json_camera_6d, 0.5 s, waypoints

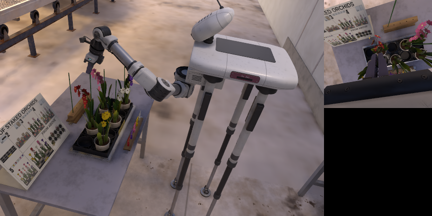R -372 -190 1254, -45 66 60, 22 -58 79, 4. Base. Camera 1107, 13 -78 -61
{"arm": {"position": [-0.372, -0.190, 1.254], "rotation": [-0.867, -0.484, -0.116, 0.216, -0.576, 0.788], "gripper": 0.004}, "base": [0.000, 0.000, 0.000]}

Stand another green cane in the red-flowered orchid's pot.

{"arm": {"position": [-0.382, -0.136, 1.287], "rotation": [-0.878, -0.462, -0.126, 0.192, -0.580, 0.792], "gripper": 0.000}, "base": [0.000, 0.000, 0.000]}
